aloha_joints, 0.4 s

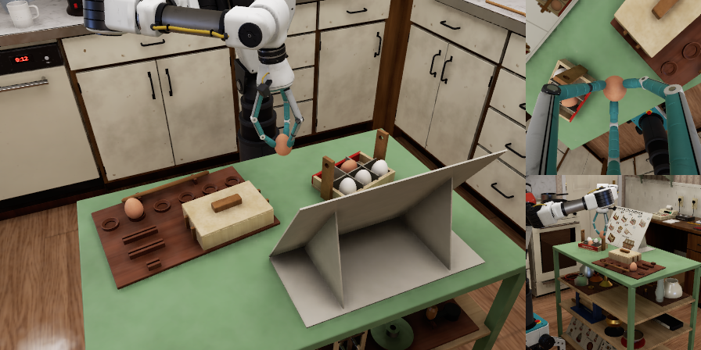R joints 125 52 -112 99 -73 82 28, 551 -194 160, 7 8 -99, -96 -27 -9, 31, tips 0 -20 199, 20 12 199, -19 12 199. Torso joints 254. Base. Camera 1342 -627 737, -72 34 -60, 45 89 -3
[2.182, 0.901, -1.948, 1.731, -1.276, 1.429, 0.494, 0.18, 0.000, -0.020, 0.199, 0.020, 0.012, 0.199, -0.019, 0.012, 0.199, 0.254, 0.000, 0.000, 0.000]

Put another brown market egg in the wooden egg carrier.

[2.128, 0.728, -1.879, 1.625, -1.255, 1.432, 0.234, 0.10, 0.000, -0.006, 0.195, -0.001, 0.000, 0.191, 0.000, 0.001, 0.192, 0.254, 0.000, 0.000, 0.000]
